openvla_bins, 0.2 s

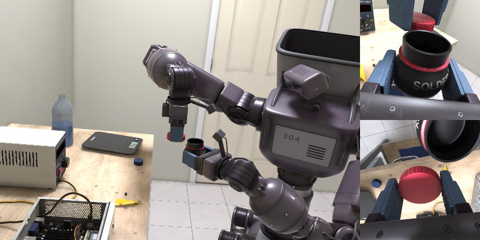R -11 43 1063, -7 94 33, 1 33 -94, 55. L 45 105 1042, -72 -27 64, 69 -19 70, 64. Camera 1516, 10 -94 -34

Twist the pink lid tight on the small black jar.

151 116 108 132 63 105 124 128 128 129 128 129 129 152
